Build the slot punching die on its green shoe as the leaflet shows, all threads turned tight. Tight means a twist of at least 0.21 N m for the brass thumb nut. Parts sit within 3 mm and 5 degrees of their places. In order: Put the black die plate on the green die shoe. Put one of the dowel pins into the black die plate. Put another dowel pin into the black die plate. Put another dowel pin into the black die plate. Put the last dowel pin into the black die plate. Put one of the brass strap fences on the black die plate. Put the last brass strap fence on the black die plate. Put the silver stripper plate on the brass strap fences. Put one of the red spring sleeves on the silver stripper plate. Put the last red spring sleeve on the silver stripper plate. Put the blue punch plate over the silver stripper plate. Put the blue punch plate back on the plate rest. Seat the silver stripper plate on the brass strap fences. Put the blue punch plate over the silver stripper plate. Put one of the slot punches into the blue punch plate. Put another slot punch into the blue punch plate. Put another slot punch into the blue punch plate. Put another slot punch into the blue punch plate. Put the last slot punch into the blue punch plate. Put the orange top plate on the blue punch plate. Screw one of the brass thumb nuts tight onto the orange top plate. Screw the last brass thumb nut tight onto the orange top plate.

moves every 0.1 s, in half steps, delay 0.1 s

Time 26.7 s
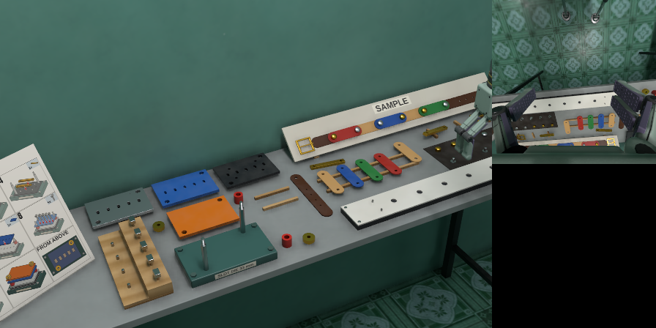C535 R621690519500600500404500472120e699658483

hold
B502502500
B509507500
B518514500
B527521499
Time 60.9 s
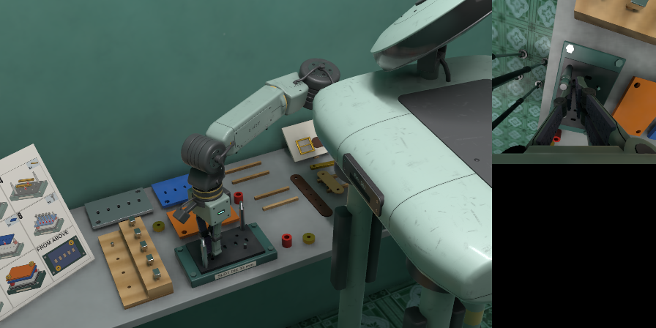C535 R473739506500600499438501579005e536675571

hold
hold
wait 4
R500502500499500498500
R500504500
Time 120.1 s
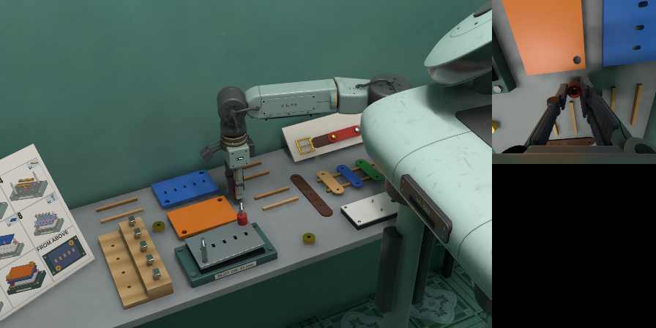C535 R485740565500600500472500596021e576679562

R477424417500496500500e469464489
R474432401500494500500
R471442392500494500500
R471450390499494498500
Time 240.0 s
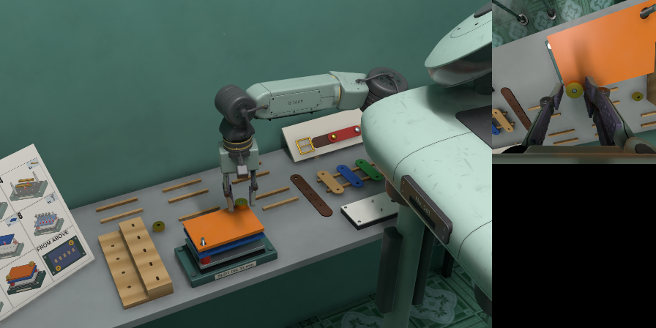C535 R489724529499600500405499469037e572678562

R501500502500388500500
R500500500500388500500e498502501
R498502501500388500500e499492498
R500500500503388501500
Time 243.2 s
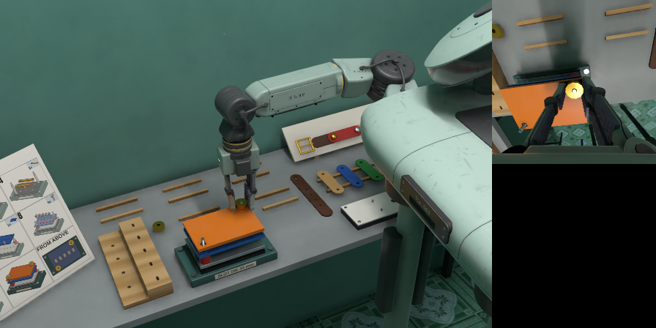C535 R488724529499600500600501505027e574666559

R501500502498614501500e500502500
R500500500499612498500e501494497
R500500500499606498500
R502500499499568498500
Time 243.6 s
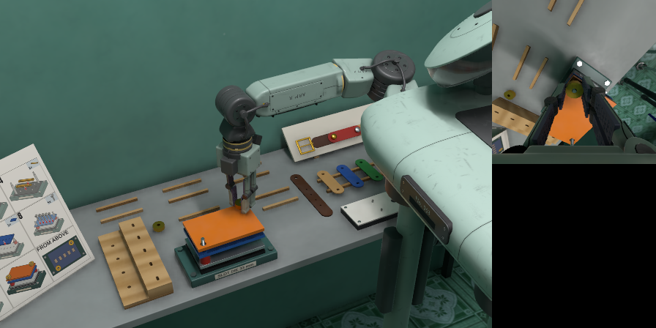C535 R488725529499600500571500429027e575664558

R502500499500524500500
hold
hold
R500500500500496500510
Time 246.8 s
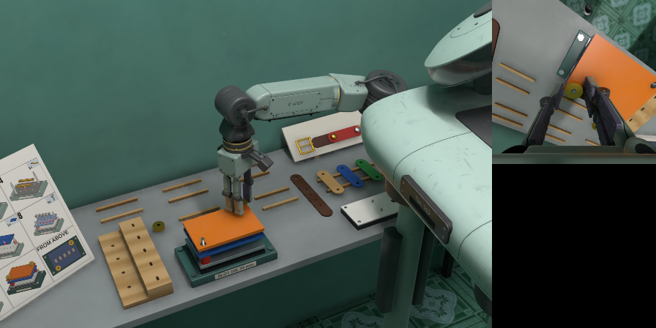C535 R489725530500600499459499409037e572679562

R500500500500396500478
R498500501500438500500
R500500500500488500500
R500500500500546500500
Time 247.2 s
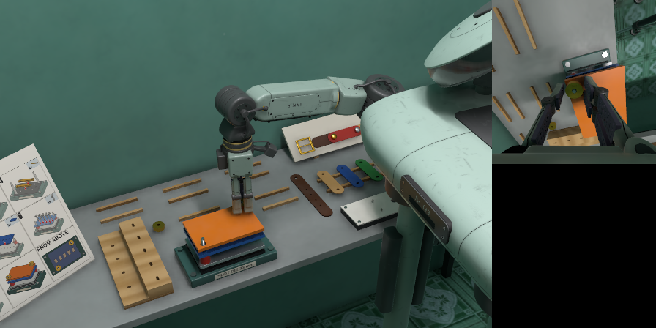C535 R488724529499600499516499401028e571682562

R500500500500580500500
R500500500500562500500
R500500500500524500500
hold
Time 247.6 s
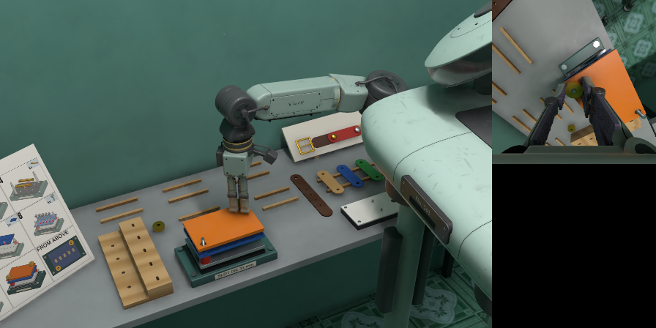C535 R489724529499600499476499403027e572680562

hold
R500500500500544500500
R500500500499590498500
R500500500499610498500
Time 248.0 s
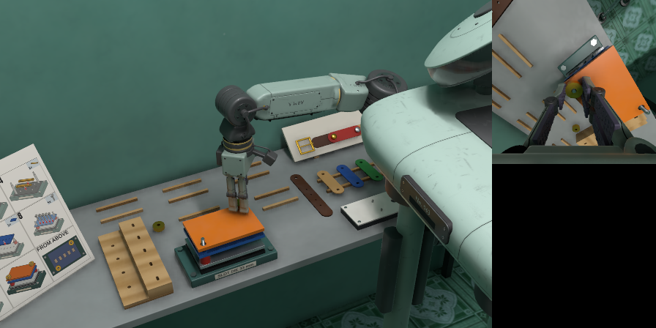C535 R489724529499600499455499411027e573677562

R500500500499610498500
R500500500499608498500
R500500500499612498500e509458489
R500500500500610500500
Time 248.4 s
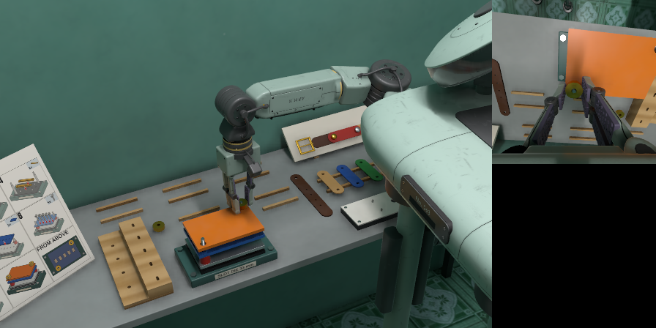C535 R489724529499600500404499472027e574669560

R500500500500610500500e505470490
R500500500499610498500e497496499
R500500500499608498500
R500500500499610498500e499504503
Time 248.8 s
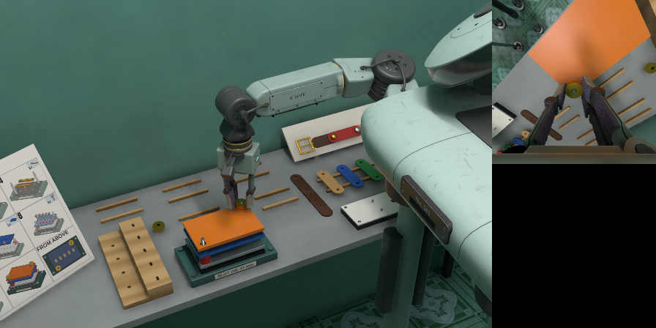C535 R489724529499600500414500551027e575665558

R500500500500608500500e501504502
R500500500498608501500e498504501
R500500500497612499500e500502500
R500500500497610499500e502498499
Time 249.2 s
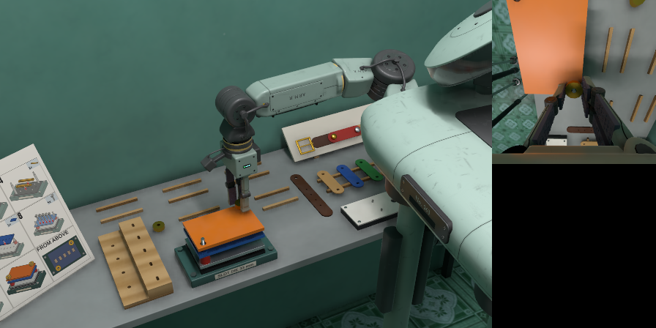C535 R489725529499600500477500597027e575666559

R500500500498610501500e499508503
R500500500498610501500
R500500500498608501500e501506502
R500500500498608501500e501506502
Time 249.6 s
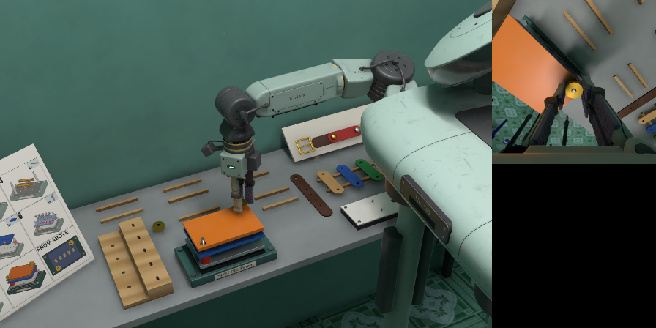C535 R489725529499600500555500583027e575666558

R500500500498610501500e501506502
R500500500498612501500e500502500
R501500502499610498500e499494498
R500500500499590498500e499506503
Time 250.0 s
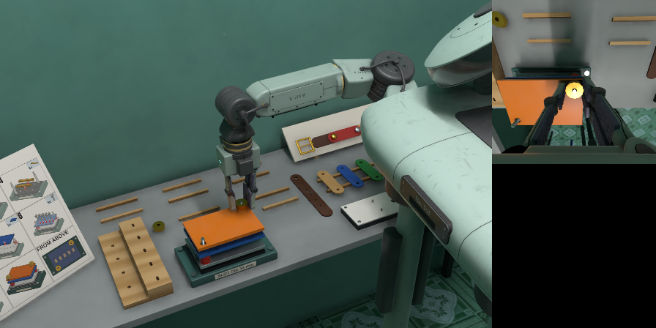C535 R488725530499600500598501519028e575666559

R501500497500572500500
R499500498498558501500e502498499
R501500502500550500500
R501500502500540500500
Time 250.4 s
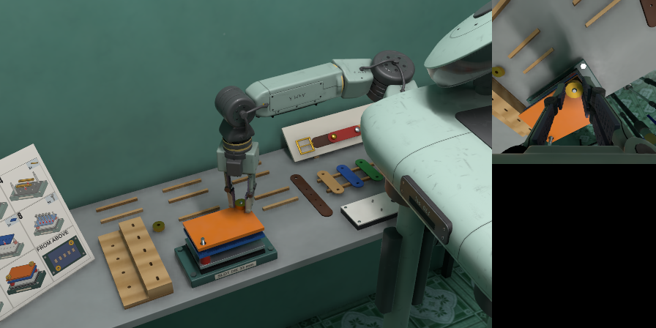C535 R488725529499600499595501469028e575666559

R500500500500532500500
R500500500499528498500
R500500500500522500500
R499500498500518500500
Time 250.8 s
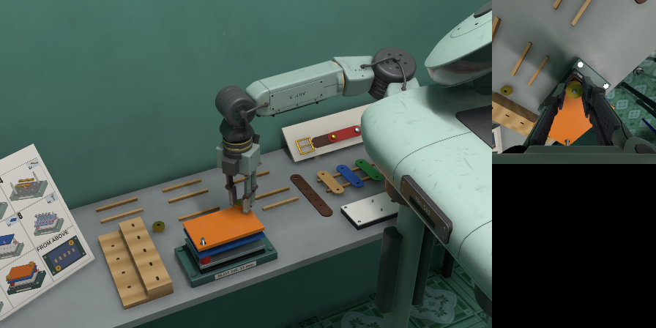C535 R489725530500600500586500449027e575664558

R499500498500514500500
hold
hold
R499500498498510501500
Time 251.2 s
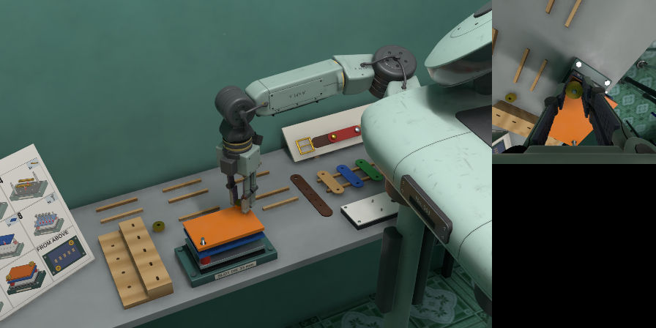C535 R489725530500600500582500443027e575663557

R499500498498518501500
R499500498498514501500
hold
hold
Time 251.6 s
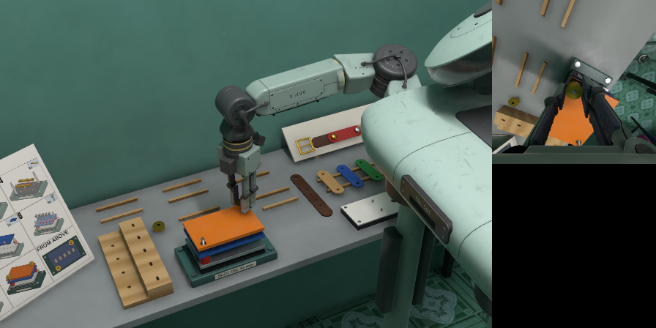C535 R489725530500600500577500436027e575662557

R497500497500512500500
R497500497500520500500
R497500497501516502500
R497500499499508503500
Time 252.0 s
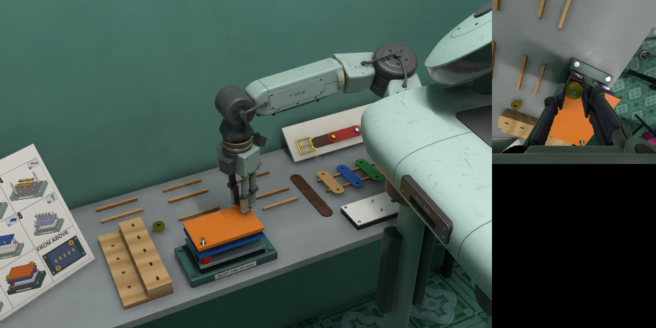C535 R489725530500600500572500431027e575661556

hold
hold
R500500500500500500500
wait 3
R500500500500500500511
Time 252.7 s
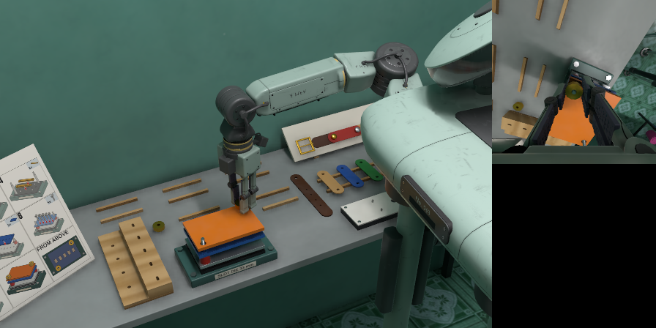C535 R489725530500600500571500430027e575661556

hold
hold
hold
hold
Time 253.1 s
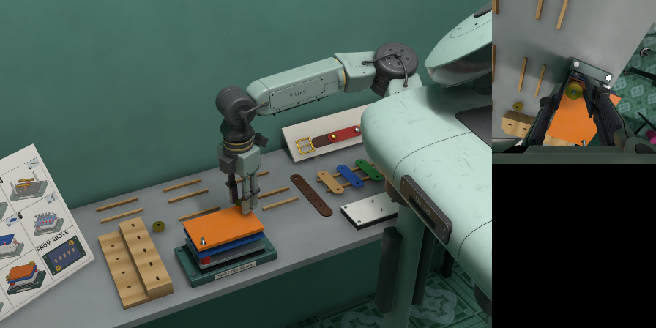C535 R489725530500600500571500430038e576661557

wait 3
R499500498500502500500
hold
R500500500498502501500
hold
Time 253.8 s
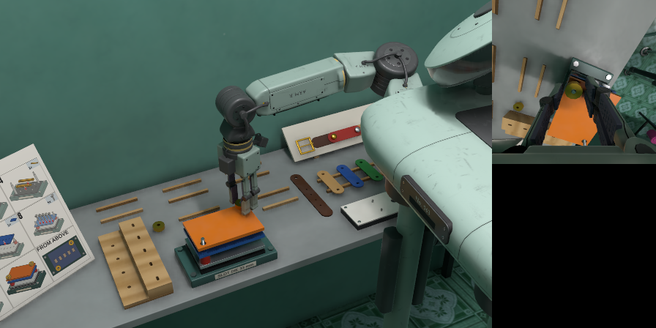C535 R489725529500600500570500429038e576661557

R500500500
hold
R499482498e499506503
R497462499500498500505e496514506
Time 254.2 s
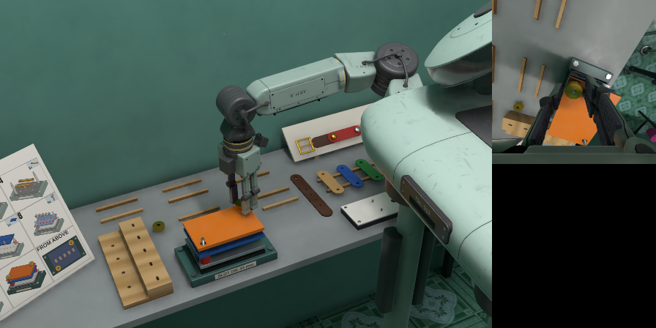C535 R489723529499600499570500429038e576661557

R488452502500486500500e484512503
R477454506502470499500e473506500
R465468507502452499500
R455484510500436500500
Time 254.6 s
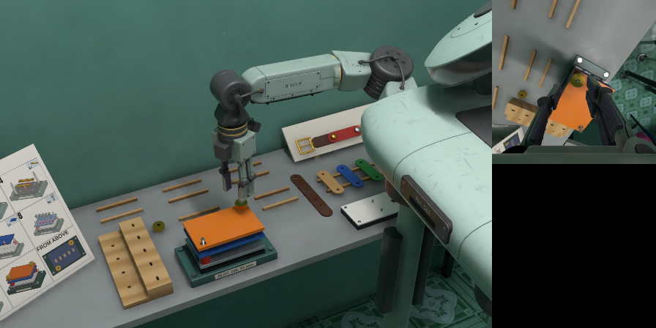C535 R484714530499600500583500445043e570663557

R451500512500428500500
R449508512500426500500
R451514512501428502500
R451516512503428501500
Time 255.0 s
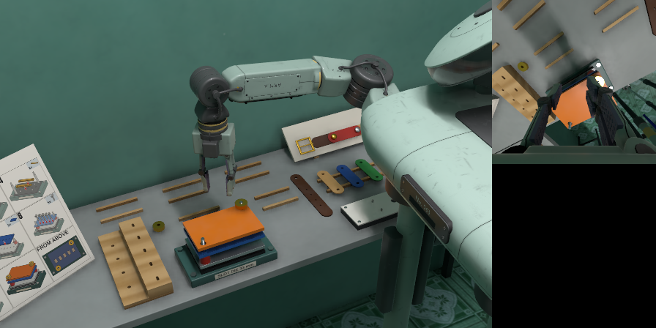C535 R474715533500600499600500495043e560669557

R451520512503426501500
R451522512501428502500
R449526512501428502500
R451526512501430502500
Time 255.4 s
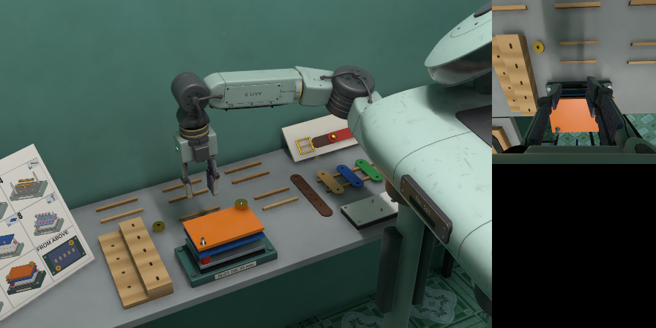C535 R463720536500600499588500548043e550674555

R451528512501428502500
R451530512502426499500
R451532512503428501500
R449536512501426502500
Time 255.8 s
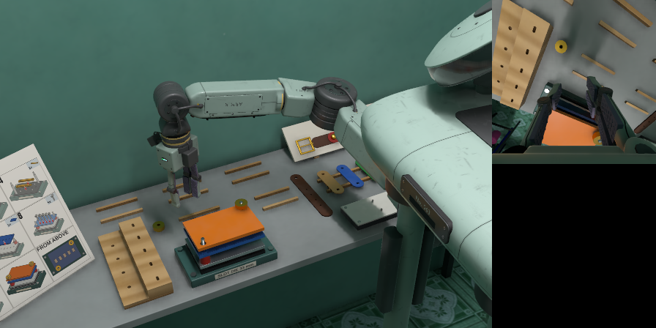C535 R452726538500600500551500586043e540679552

R452538514501428502500
R451540512501428502500
R452542509501430502500
R455546510501432502500
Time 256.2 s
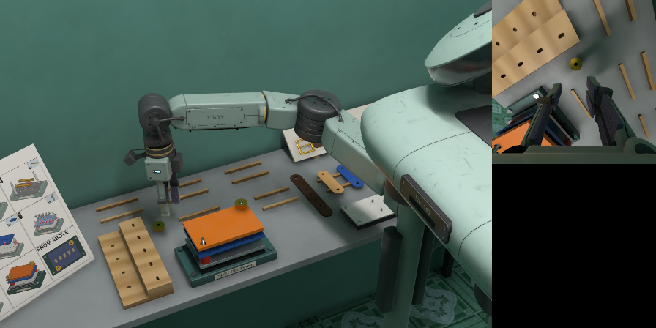C535 R442735541500600500500500600043e531685548

R465544509500450500500
R477538506503468501500
R488524502503482501500
hold
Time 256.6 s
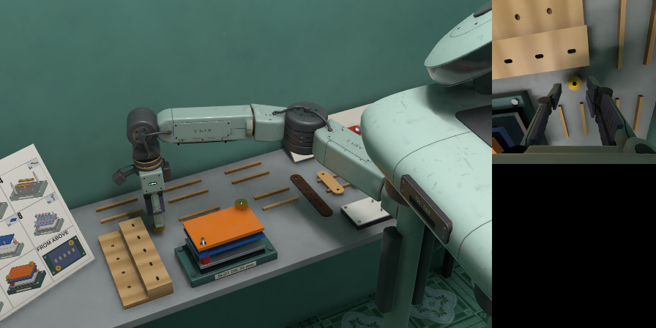C535 R436743542500600500473500596043e526689545

R500500500
hold
hold
hold
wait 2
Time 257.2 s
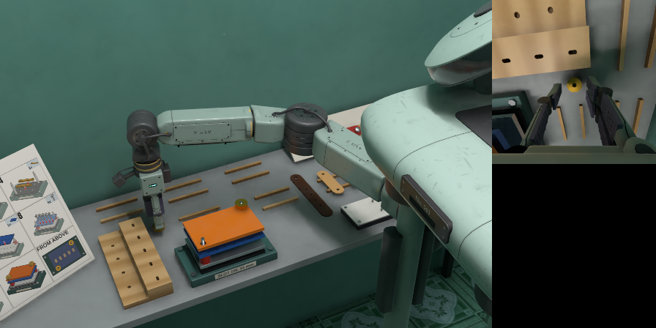C535 R436743542500600500472500596043e527689545

R500504500500514500500
R501508502500528500500
R501512502500534500500e501512502
R501514502500534500500
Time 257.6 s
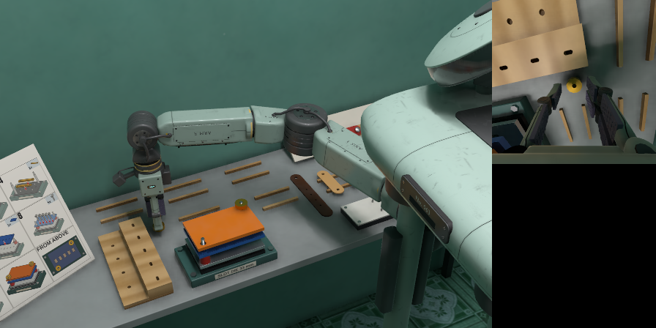C535 R437744542500600500489500599043e527690545

R500522500500520500500
R500530500
R500522500500502500500
hold
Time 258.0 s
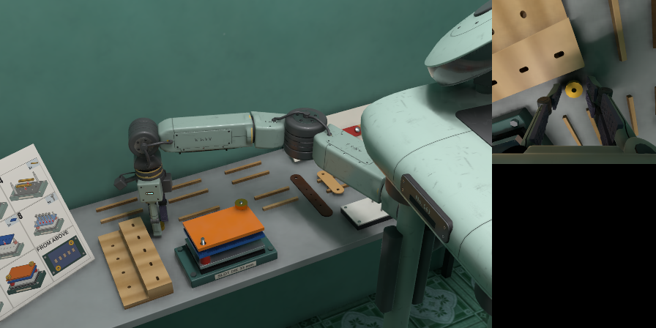C535 R436749542500600500498500600043e527693545

hold
R500500500500500500477
hold
hold
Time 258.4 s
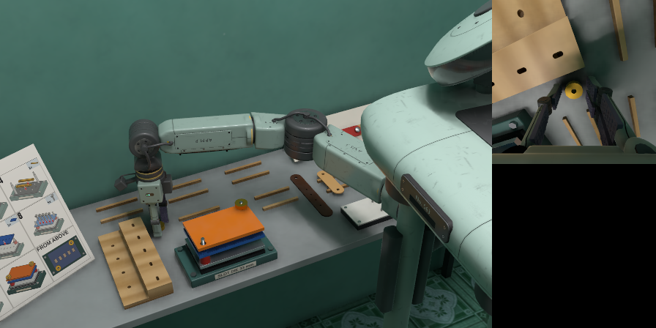C535 R437749542500600500499500600037e527693545

hold
hold
hold
hold
